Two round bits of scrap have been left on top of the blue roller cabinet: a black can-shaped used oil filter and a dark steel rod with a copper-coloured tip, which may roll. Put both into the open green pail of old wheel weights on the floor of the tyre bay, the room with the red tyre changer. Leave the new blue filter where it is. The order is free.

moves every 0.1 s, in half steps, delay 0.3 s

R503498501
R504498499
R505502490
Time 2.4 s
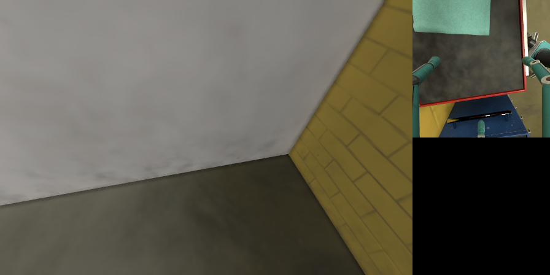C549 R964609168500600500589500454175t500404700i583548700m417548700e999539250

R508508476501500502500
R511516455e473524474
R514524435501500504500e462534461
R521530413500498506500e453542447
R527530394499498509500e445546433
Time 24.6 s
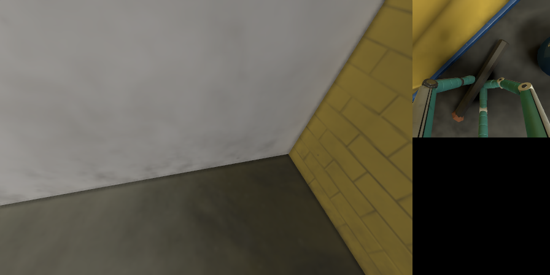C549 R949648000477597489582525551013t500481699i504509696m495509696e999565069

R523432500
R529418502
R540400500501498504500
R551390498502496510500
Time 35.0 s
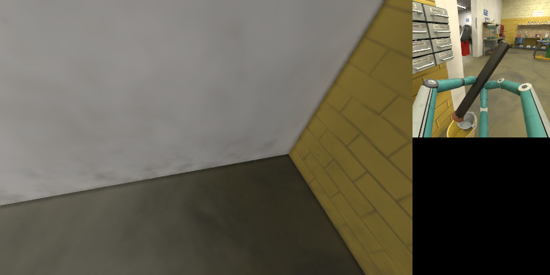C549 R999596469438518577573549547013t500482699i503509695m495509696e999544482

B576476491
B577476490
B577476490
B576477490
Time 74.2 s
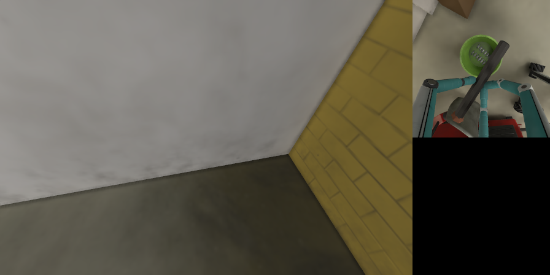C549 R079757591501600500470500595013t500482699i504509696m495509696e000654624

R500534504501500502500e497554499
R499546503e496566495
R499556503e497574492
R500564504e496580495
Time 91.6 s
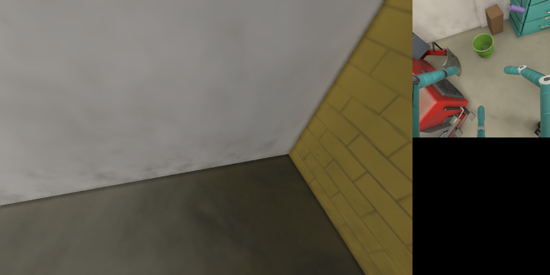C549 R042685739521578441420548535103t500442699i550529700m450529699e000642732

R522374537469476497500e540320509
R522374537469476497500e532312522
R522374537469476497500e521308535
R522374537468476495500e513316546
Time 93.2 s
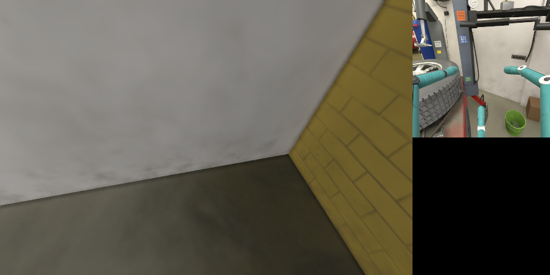C549 R061597761567519429431550448103t500442699i550529700m450529699e000554745

R500498504
hold
hold
hold
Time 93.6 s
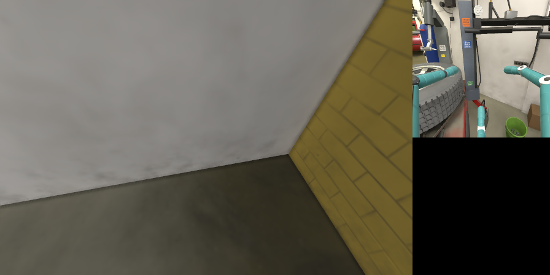C549 R061595762568517429432549446103t500442699i550529700m450529699e000553745

R498498505
R498498507
hold
hold
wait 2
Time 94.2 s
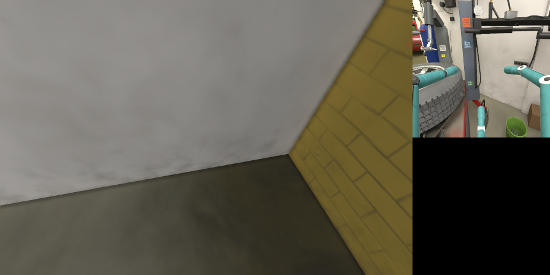C549 R061595762568517429432549446103t500442699i550529700m450529699e000553745

hold
B500504500
B501509500
B502514499
B503518499
B504523499
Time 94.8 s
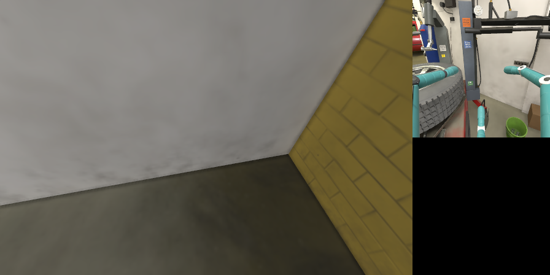C549 R061595762568517429432550446103t500442699i550529700m450529699e000553746

B505528499
B506532498
B506536498
B507540498
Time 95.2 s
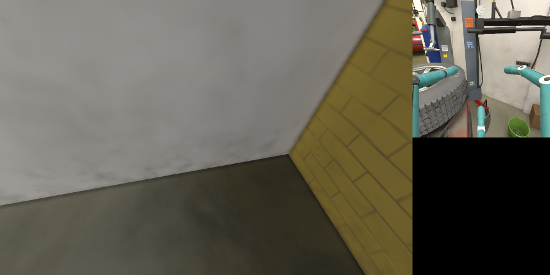C549 R069595768568517429431549446103t500442699i550529700m450529699e000553752

B508544498
B509547497
B509551497
B509555497
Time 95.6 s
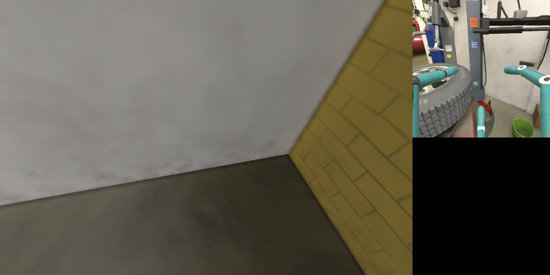C549 R080595775568517428431549447103t500442699i550529700m450529699e000553759

B510559497
B511561497
B511564497
B512567497
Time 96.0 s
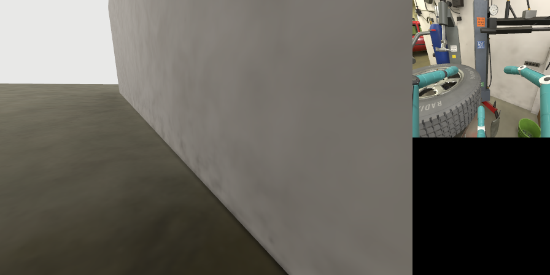C519 R730430967450517415430549552103t500442699i550529700m450529699e686388999

R502498502 B512569496
B513571496
B513573496
B513575496
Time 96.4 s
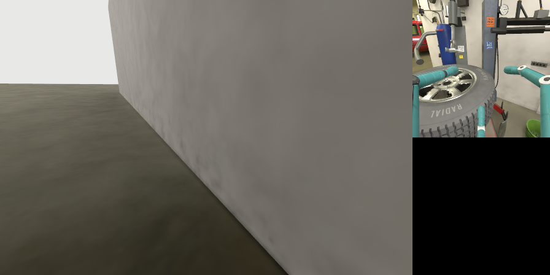C519 R752430947449517416431549553103t500442699i550529700m450529699e711388999

B513576496
B513577496
B514578496
B514578496
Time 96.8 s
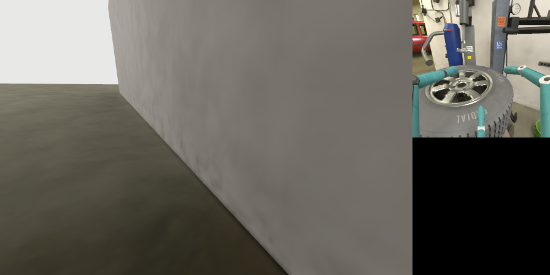C519 R771430930448517417431549553103t500442699i550529700m450529699e728388999

B514578496
B513578496
B513578496
B514577496
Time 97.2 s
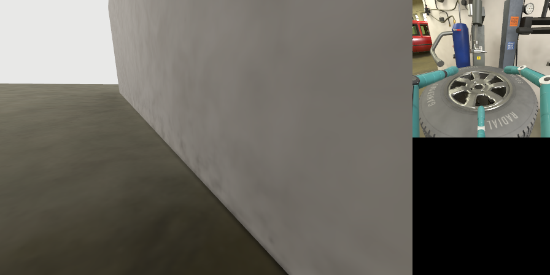C519 R797430906447517417432549554103t500442699i550529700m450529699e758388999

B514576496
B513575496
B512573496
B513571496
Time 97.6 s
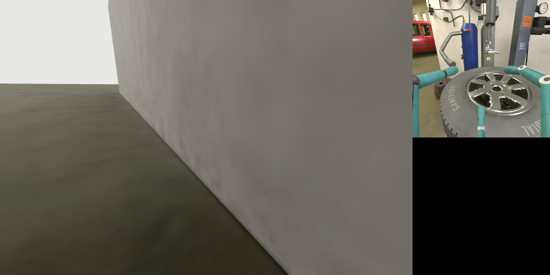C519 R819430885446517418433549555103t500442699i550529700m450529699e781388981

B512569497
B512567497
B511565497
B511562497
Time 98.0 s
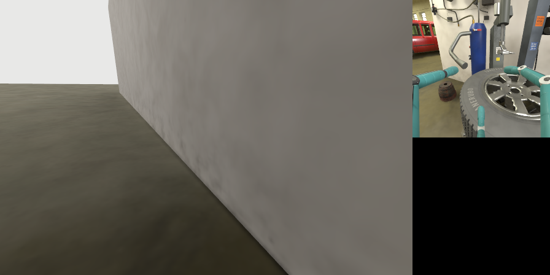C519 R840430865445517418433549556103t500442699i550529700m450529699e802388961

B510559497
B510555497
B509552497
B508548497
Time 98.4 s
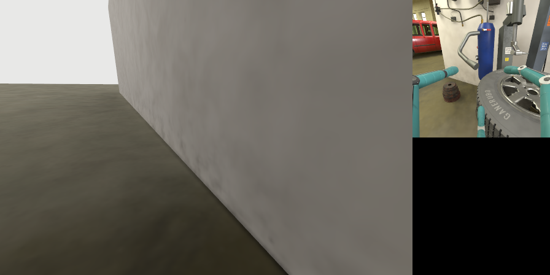C519 R858430848444517419434549556103t500442699i550529700m450529699e821388944

B508544498
B507540498
B506537498
B506533498
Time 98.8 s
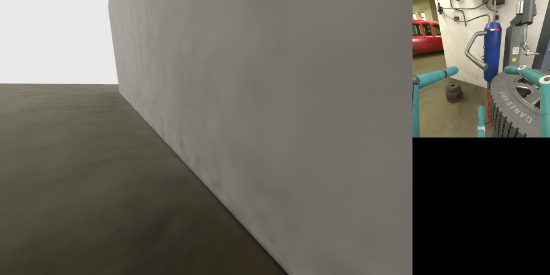C519 R872430834443517419434549557103t500442699i550529700m450529699e835388931

B505528499
B504523499
B503518499
B503514499
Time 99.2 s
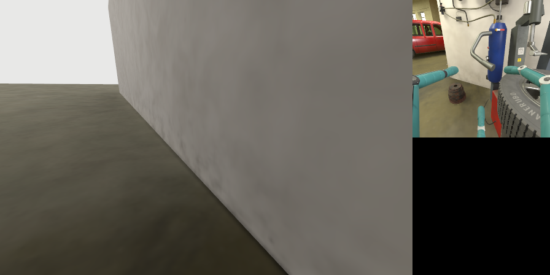C519 R880430825443517420434549557103t500442699i550529700m450529699e843388924

B502509499
hold
hold
hold
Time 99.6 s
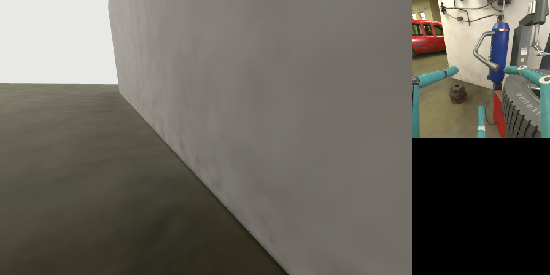C519 R885430820443517420434549557103t500442699i550529700m450529699e849388917

B500500500
B502502500
B505504501
B508505501
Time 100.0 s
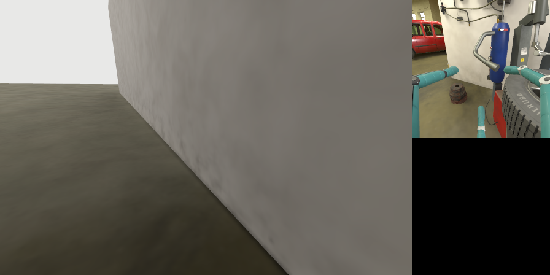C519 R885430820443517420435549557103t500442699i550529700m450529699e849388917

B511507501
B514509502
B517511503
B520513503
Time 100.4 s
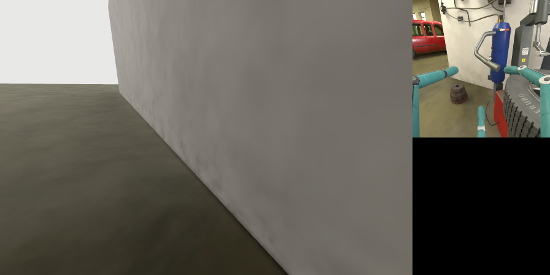C519 R885430816443517420434549557103t500442699i550529700m450529699e850388913

B523515503
B526516503
B529518504
B532520505
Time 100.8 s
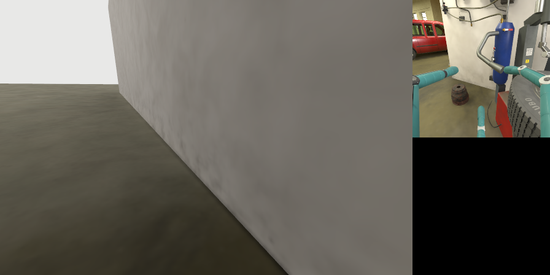C519 R886430808444517419434549557103t500442699i550529700m450529699e850388906

B535522505
B537524505
B539526506
B542527506
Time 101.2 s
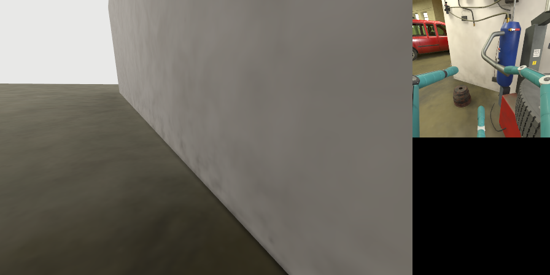C519 R887430790445517418433549556103t500442699i550529700m450529699e850388886

B545529506
B547530507
B549532507
B551533507
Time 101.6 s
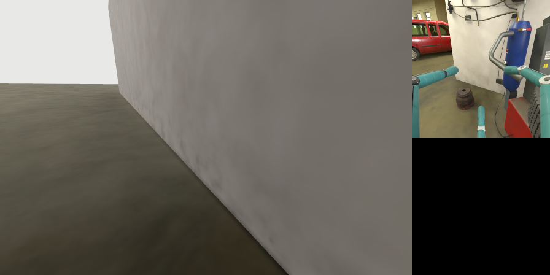C519 R889430771446517418432549555103t500442699i550529700m450529699e850388870

B553534507
B555535508
B557537508
B558538509
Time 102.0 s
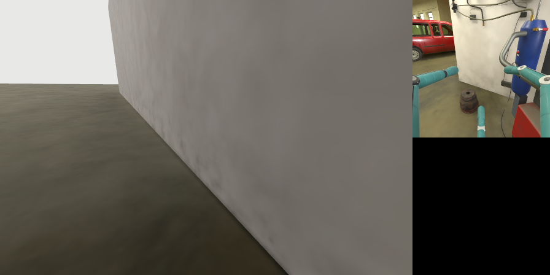C519 R892430745448517417431549553103t500442699i550529700m450529699e851388843

B559539509
B561540509
B563540509
B564541509
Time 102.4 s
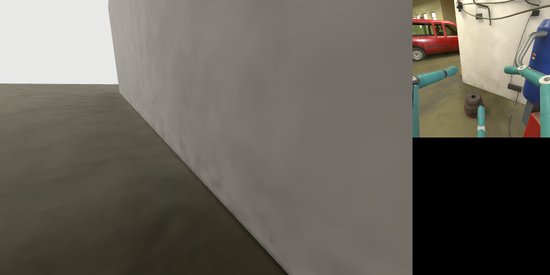C519 R896430712450517415430549551103t500442699i550529700m450529699e853388805

B565542509
B565542509
B566543509
B567543510
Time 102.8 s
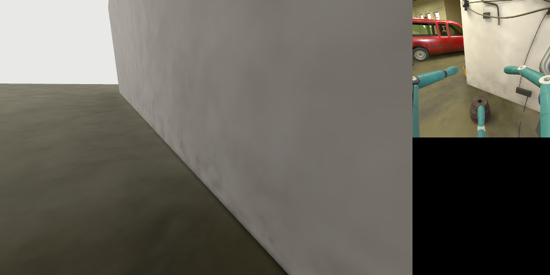C519 R901430679452517414429549550103t500442699i550529700m450529699e856388771

B567544510
B567544510
B568544509
B568543509
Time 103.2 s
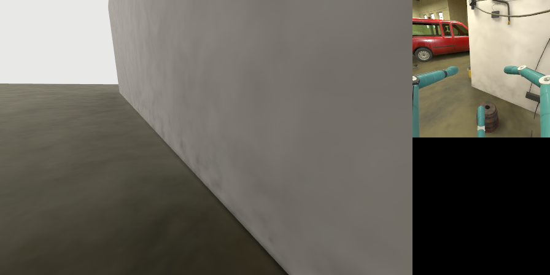C519 R907430649454517413427549548103t500442699i550529700m450529699e859388744

B567543510
B567544510
B567544509
B566543509
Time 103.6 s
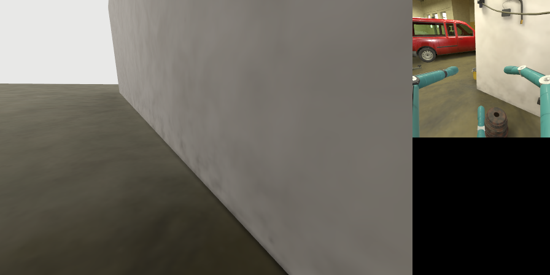C519 R914430614457517412426549546103t500442699i550529700m450529699e863388708

B565542510
B565542510
B564541509
B563540508
